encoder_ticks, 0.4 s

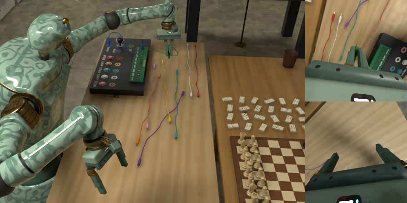R joints 134 82 -87 115 -137 128 -173, 489 -444 993, 32 -12 -94, -38 -92 -1, 110. L joints 118 57 -84 68 147 -121 156, 616 401 942, 7 -29 -96, -98 -18 -1, 10. Torso joints 155. Base. Camera 664 -1176 1840, -6 79 -60, 100 9 1
3569,2984,1064,3352,487,3509,81,110,3388,2694,1096,2821,3715,674,3825,10,155,0,0,2048

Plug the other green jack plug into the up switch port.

3569,2984,1064,3352,487,3509,81,110,3438,2841,1059,2956,3680,523,3801,0,155,0,0,2048
